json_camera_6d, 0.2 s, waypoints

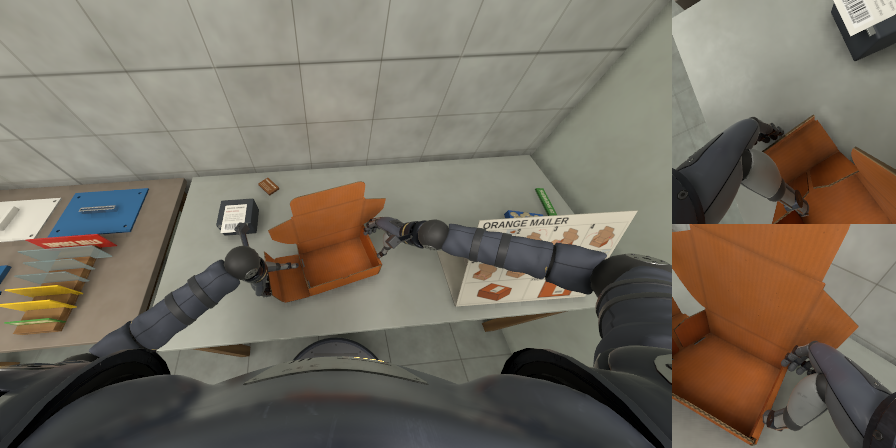R 120 59 752, -31 59 75, -39 -80 47, 71, tips 17 3 124, 21 89 125, 4 88 125, -12 89 121, -28 91 109. L -165 152 723, 61 14 78, 72 -50 -48, 96, tips 15 12 123, 21 -105 125, 4 -106 126, -12 -107 121, -28 -105 102. Base. Head 0 58. Camera 766, 0 -53 -85
{"right": {"position": [0.120, 0.059, 0.752], "rotation": [-0.868, 0.143, -0.475, -0.385, -0.797, 0.465], "gripper": 0.071, "thumb": [0.017, 0.003, 0.124], "index": [0.021, 0.089, 0.125], "middle": [0.004, 0.088, 0.125], "ring": [-0.012, 0.089, 0.121], "little": [-0.028, 0.091, 0.109]}, "left": {"position": [-0.165, 0.152, 0.723], "rotation": [-0.321, -0.853, 0.411, 0.723, -0.501, -0.476], "gripper": 0.096, "thumb": [0.015, 0.012, 0.123], "index": [0.021, -0.105, 0.125], "middle": [0.004, -0.106, 0.126], "ring": [-0.012, -0.107, 0.121], "little": [-0.028, -0.105, 0.102]}, "base": [0.000, 0.000, 0.000], "head": [-0.002, 1.011]}

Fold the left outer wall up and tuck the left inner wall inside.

{"right": {"position": [0.120, 0.067, 0.761], "rotation": [-0.870, 0.145, -0.472, -0.381, -0.806, 0.454], "gripper": 0.068, "thumb": [0.015, 0.006, 0.125], "index": [0.021, 0.088, 0.125], "middle": [0.004, 0.088, 0.126], "ring": [-0.012, 0.089, 0.121], "little": [-0.028, 0.092, 0.108]}, "left": {"position": [-0.165, 0.151, 0.725], "rotation": [-0.321, -0.852, 0.413, 0.722, -0.502, -0.475], "gripper": 0.096, "thumb": [0.015, 0.012, 0.123], "index": [0.021, -0.106, 0.124], "middle": [0.004, -0.106, 0.126], "ring": [-0.012, -0.107, 0.121], "little": [-0.028, -0.105, 0.102]}, "base": [0.000, 0.000, 0.000], "head": [-0.002, 1.011]}
